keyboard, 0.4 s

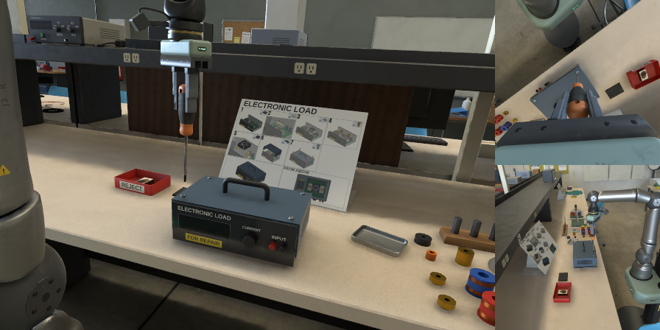R -120 89 656, 0 100 0, -67 0 74, 31. Base. Camera 388, 2 30 95, 100 -6 0

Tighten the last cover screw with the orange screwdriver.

> a2 s5 q7 x10
